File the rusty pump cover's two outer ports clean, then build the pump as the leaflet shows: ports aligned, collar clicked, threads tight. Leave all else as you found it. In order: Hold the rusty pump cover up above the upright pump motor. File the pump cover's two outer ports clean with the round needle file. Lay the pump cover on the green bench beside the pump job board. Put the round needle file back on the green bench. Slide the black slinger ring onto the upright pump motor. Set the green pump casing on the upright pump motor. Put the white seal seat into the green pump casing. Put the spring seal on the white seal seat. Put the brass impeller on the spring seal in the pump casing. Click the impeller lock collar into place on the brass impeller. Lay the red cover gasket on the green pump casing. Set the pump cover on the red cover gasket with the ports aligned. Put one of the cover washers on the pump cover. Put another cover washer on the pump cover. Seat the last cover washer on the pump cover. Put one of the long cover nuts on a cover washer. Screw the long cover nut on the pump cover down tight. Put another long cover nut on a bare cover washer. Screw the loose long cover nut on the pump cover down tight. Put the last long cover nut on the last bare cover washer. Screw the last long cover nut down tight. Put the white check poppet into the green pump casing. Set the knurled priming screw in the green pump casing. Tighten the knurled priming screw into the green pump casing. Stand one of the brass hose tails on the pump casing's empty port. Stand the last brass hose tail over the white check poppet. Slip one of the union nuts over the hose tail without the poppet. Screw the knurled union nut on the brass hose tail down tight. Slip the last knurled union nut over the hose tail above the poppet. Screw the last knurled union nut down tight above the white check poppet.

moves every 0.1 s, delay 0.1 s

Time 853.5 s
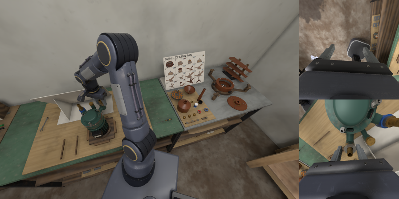C551 R424646359501600500400501508045e479541329 L364620165501600501498499600092e431539198 E424552

R501499499500488501500
hold
R500500500500500500460
R501500500500501500460
R501499499500501500460
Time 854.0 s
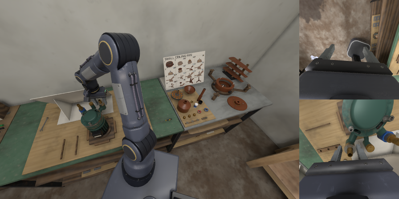C551 R423646359500600500401500489045e480541329 L364620165501600501498499600092e431539198 E424552

R501499499500500500460
R503499500500500500490
R503499500500500499490
R503499500500504499490
R503499500500522500500
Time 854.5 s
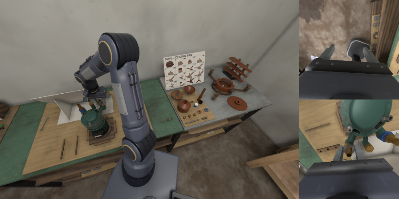C551 R423646359500600500400500494035e480541329 L364620165501600501498499600092e431538198 E424552

R503499500500541499500
R503499500500551499500
R504499500500554500500
R504499500500554499500
R504499500500554499500
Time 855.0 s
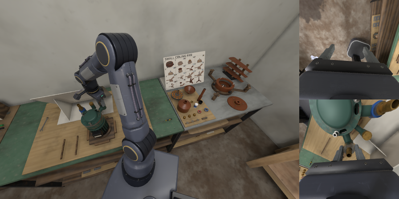C551 R423646359500600500428500570035e478540327 L364620165501600501498499600092e431538198 E424552

R504499500500554500500
R504499500500554500500
R504498499500554500500
R504498499499554500500
R504498499499554500500
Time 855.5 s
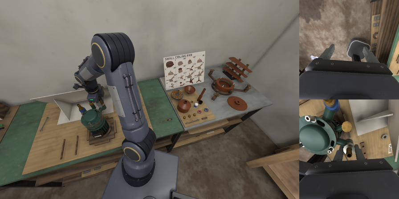C551 R423646359499600500516500599035e477540325 L364620165501600501498499600092e431538198 E424552

R504498499499554499500
R504498499499553499500
R504498499499553500500
R504498499499553500500
R504498499499554500500
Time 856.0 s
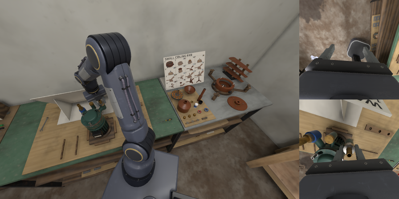C551 R423646359500600501591500542035e474539322 L364620165501600501498499600092e431538198 E424552

R504498499499553500500e491498492
R504498499499554500500
R504498499499554500500
R503498499500554500500
R503498499500554500500
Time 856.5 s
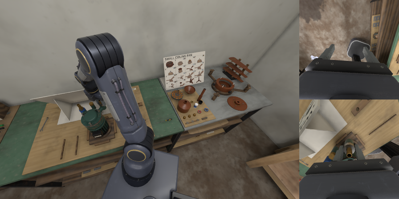C551 R423646359500600500586500448035e470538318 L364620165501600501498499600092e431538198 E424552

R503498499500553500500
R503498499500553500500
R503498499500554500500
R503498499500554500500
R503498499500553500500
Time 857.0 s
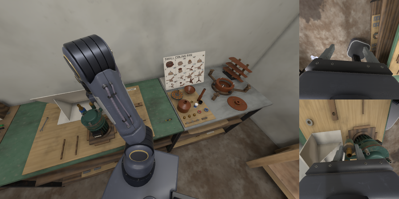C551 R423646359500600500506500400035e465538313 L364620165501600501498499600092e431538198 E424552

R503498499500553500500
R503498499500550500500
R503497499500531500500
R503497500500513500500
hold
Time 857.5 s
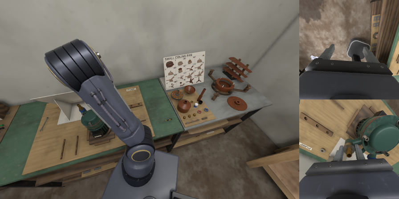C551 R423646359500600500443500418035e460539309 L364620165501600501498499600092e431538198 E424552

hold
R503497500500501500510
hold
hold
hold
hold
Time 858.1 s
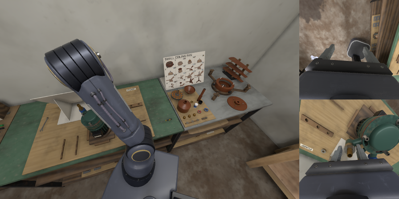C551 R424646359500600500442500418045e459539309 L364620165501600501498499600092e431538198 E424552

hold
R501500499500488500500
R501500499500466500500
R501499500500450500500
R501499500500445500500
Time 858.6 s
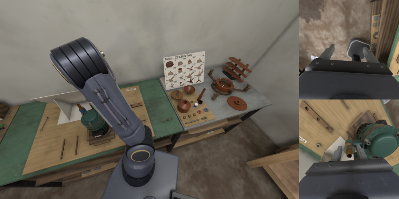C551 R424646359500600500482500402045e463538312 L364620165501600501498499600092e431539198 E424552

R501499500500444500500
R501499499500444500500
R501499499500444500500
R501499499500445500500
R501500500500446500500
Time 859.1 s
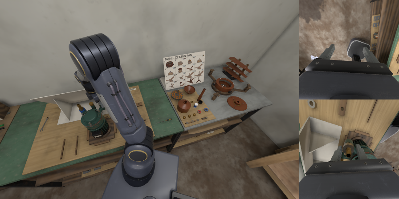C551 R424646359501600500581500442045e469538318 L364620165501600501498499600092e431539198 E424552

R501500500500445500500
R501499500500444500500
R501499499499444500500
R501499499499444500500
R501499500500444500500
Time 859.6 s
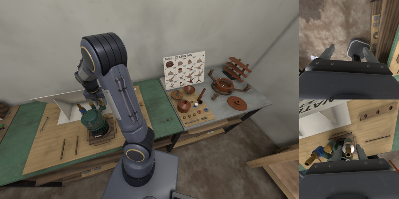C551 R424646359500600500595500530045e473539322 L364620165501600501498499600092e431539198 E424552

R501499500500444501500
R501499499500444500500
R501499499500444500500
R500499500500445500500
R501500500500445500500
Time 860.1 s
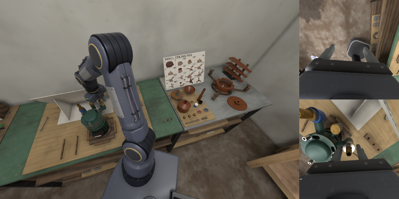C551 R424646359500600500524500597045e476540325 L364620165501600501498499600092e431539198 E424552

R501500500500444500500
R501499499500445500500
R501499500500444501500
R501499499500444500500
R501499499500445500500
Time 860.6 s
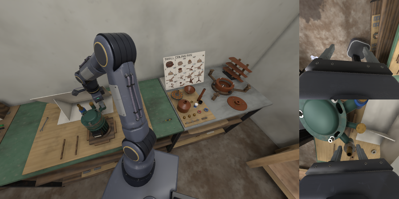C551 R424646359500600500428500570045e478540327 L364620165501600501498499600092e431539198 E424552

R501499500500445500500
R501499500500444500500
R501500499500456500500
R501500499500479501500
R501499499500494501500
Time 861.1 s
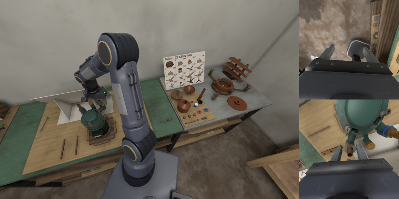C551 R424646359500600500400500498045e480541329 L364620165501600501498499600092e431539198 E424552

hold
R501499500500500500460
R501500500500501500460
R501500500500501500460
R503500499500500499463
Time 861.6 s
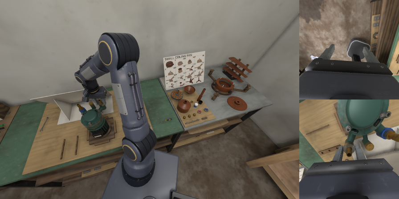C551 R423646359499600500400499497036e480541329 L364620165501600501498499600092e431539198 E424552

hold
hold
R503500499500512499500
R503500499500533499500
R503500499500548499500
R503500499500552499500
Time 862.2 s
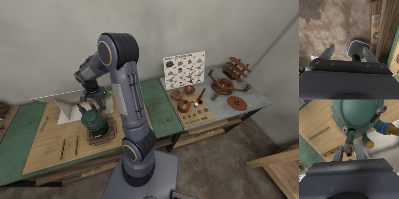C551 R423646359499600500404499527036e479541328 L364620165501600501498499600092e431538198 E424552

R504499499500552499500
R504499499499553499500
R504499499499555500500
R503499499499554499500
R503499499500553499500
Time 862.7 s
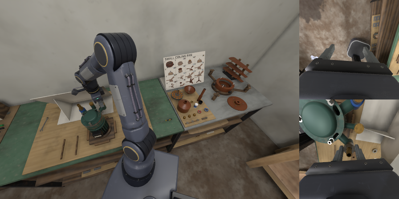C551 R423646359499600500467499595036e478540326 L364620165501600501498499600092e431538198 E424552

R503499499499553499500
R503499499499554499500
R503499499499554500500
R503499499499554500500
R503499499499554500500
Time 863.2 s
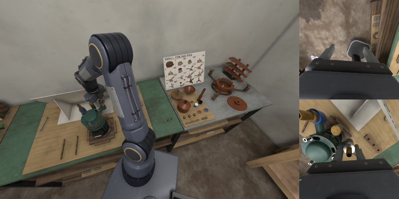C551 R423646359499600501559500581036e475539324 L364620165501600501498499600092e431538198 E424552

R503499499499554499500
R503499499499554500500
R503499499500554500500
R503499499500554500500
R503499499499554500500
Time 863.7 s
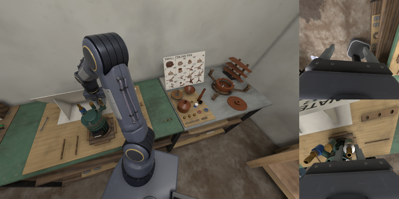C551 R423646359500600501600500496036e472539321 L364620165501600501498499600092e431538198 E424552

R503499499499553500500e491499491
R504499499500554500500
R504499499500553500500
R504498499500554500500
R504498499500554499500
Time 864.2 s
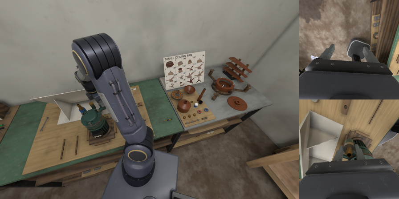C551 R423646359499600500554500416036e468538316 L364620165501600501498499600092e431538198 E424552

R504498499500554499500
R504498499500554499500
R504498499500553499500
R504498499499553499500e480503483
R503498499499542500500e478504482
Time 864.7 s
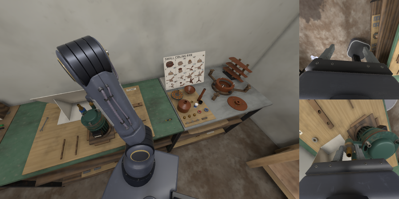C551 R424646359500600500461500408036e461538309 L364620165501600501498499600092e431538198 E424552

R502498500500521500500
hold
hold
R503498500500501499510
hold
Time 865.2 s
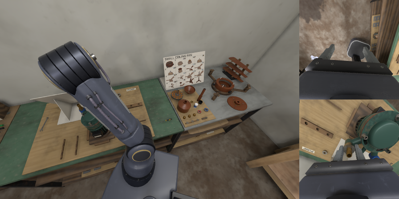C551 R423646359499600500437499423035e457539307 L364620165501600501498499600092e431538198 E424552

hold
hold
hold
hold
R500499500500496500500
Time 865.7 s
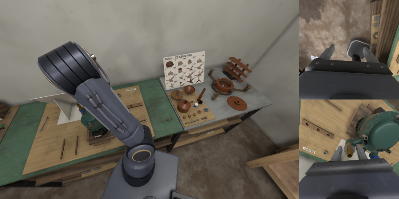C551 R424646359500600500436500423045e457539307 L364620165501600501498499600092e431539198 E424552

R500500500500477500500
R501500500500456500500
R502499500500445500500
R502499500500444500500
R501499499500445501500
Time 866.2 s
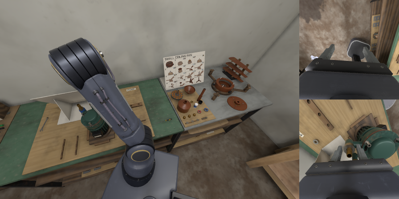C551 R424646359501600500495500400046e463538312 L364620165501600501498499600092e431539198 E424552

R500499499500445501500
R501499500500444500500
R501499500500444500500
R501499500500444500500
R501499499500445500500
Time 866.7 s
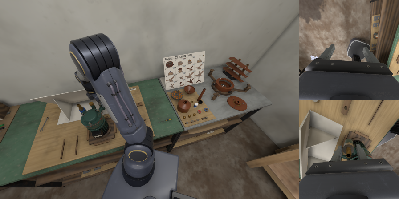C551 R424646359500600500584500445046e470538318 L364620165501600501498499600092e431539198 E424552

R501499499500445500500
R501500499500444500500
R501500500500444500500
R501499500500444500500
R501499500500445500500
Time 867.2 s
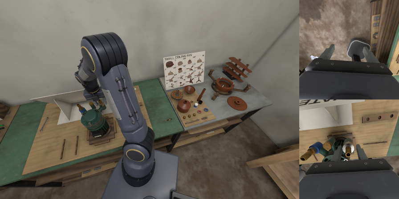C551 R424646359500600500585500552046e474539322 L364620165501600501498499600092e431539198 E424552

R501499499500444500500
R500499499500445500500
R501499499500443500500
R501499500500443500500
R501500500500444500500
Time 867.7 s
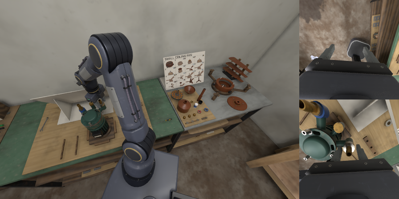C551 R424646359500600500509500600046e476540325 L364620165501600501498499600092e431539198 E424552

R501500500500443500500
R501499499500443500500
R501499499500443500500
R501499499500444500500
R501499499500444501500
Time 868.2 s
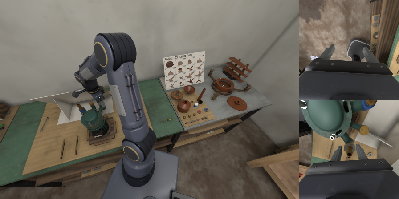C551 R424646359500600500419500558046e478540328 L364620165501600501498499600092e431539198 E424552

R501499500500448501500
R501500500500467500500
hold
R500499499500498500500
R501499499500500500460
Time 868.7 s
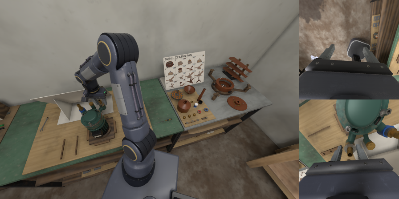C551 R424646359500600500400500502045e479541329 L364620165501600501498499600092e431539198 E424552

R501499499500500500460
R501499499500500500460
hold
R503499500500500500462
hold
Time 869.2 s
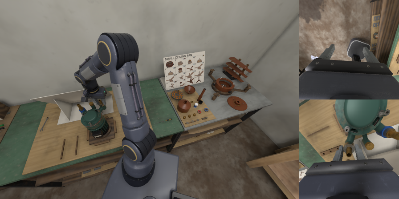C551 R423646359500600500400500501036e479541329 L364620165501600501498499600092e431539198 E424552

R503499500500504500500
R503499500500523500500
R503499500500544500500
R503499500500555500500
R503499500500556500500
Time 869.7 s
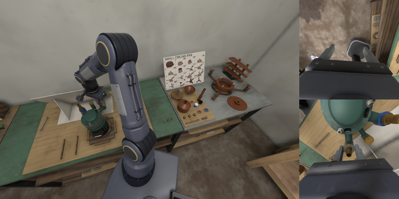C551 R423646359500600500414500551036e479540327 L364620165501600501498499600092e431538198 E424552

R503499500500556500500
R504499500500557500500
R504499500500556500500
R504499499500556499500
R504499499500557499500
